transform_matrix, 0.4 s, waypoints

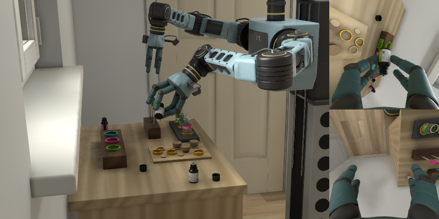R 468 -233 202, 17 -1 -99, 8 100 0, 112, tips 19 -66 131, 19 66 131, -19 66 131, -19 -66 131. L 506 202 148, 75 13 -65, 59 31 74, 21, tips 19 19 130, 19 -19 131, -19 -29 131, -19 29 131. Base. Camera 684 1572 522, -14 -95 -26, -99 15 -3
right matrix: -0.982 0.085 0.170 0.468 0.084 0.996 -0.014 -0.233 -0.170 0.001 -0.985 0.202; gripper: 0.112; thumb: 0.019 -0.066 0.131; index: 0.019 0.066 0.131; middle: -0.019 0.066 0.131; ring: -0.019 -0.066 0.131
left matrix: -0.301 0.592 0.748 0.506 0.942 0.309 0.134 0.202 -0.151 0.745 -0.650 0.148; gripper: 0.021; thumb: 0.019 0.019 0.130; index: 0.019 -0.019 0.131; middle: -0.019 -0.029 0.131; ring: -0.019 0.029 0.131
base: 0.000 0.000 0.000

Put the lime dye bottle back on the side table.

right matrix: -0.982 0.085 0.170 0.468 0.084 0.996 -0.015 -0.233 -0.171 -0.001 -0.985 0.202
left matrix: -0.642 0.268 0.719 0.532 0.586 0.776 0.234 0.269 -0.495 0.571 -0.655 0.131; gripper: 0.007; thumb: 0.019 0.013 0.128; index: 0.019 -0.009 0.128
